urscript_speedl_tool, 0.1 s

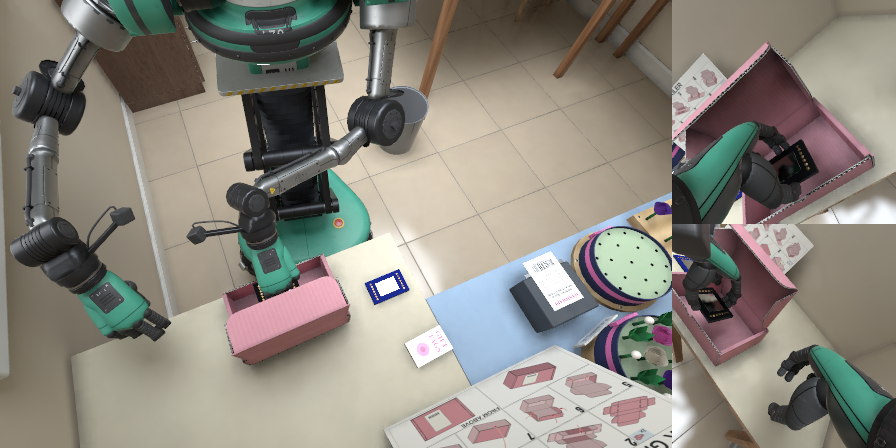R -337 696 145, 0 100 0, 69 0 -72, 40, tips 16 19 125, 24 74 125, 7 74 126, -10 40 66, -22 39 60. L -121 748 210, 0 100 0, -39 0 92, 50, tips 16 -14 124, 24 -79 125, 6 -79 125, -10 -42 56, -22 -42 51. Base. Camera 1605, 1 90 43, 100 -1 0

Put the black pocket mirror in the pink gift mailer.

speedl(in_tool([0.000, 0.000, 0.000, 0.00, 0.00, 0.00]), a=5) # right
rq_move(148) # right
set_thumb([0.000, 0.000, 0.000]) # right
set_index([0.000, 0.000, 0.000]) # right
set_middle([0.000, 0.000, 0.000]) # right
set_ring([0.000, 0.000, 0.000]) # right
set_little([0.000, 0.000, 0.000]) # right
speedl(in_tool([-0.002, -0.059, 0.132, 0.00, 0.00, 0.00]), a=5) # left
rq_move(163) # left
set_thumb([0.000, 0.000, 0.000]) # left
set_index([0.000, 0.000, 0.000]) # left
set_middle([0.000, 0.000, 0.000]) # left
set_ring([0.000, 0.000, 0.000]) # left
set_little([0.000, 0.000, 0.000]) # left
set_base([0.000, 0.000, 0.00])
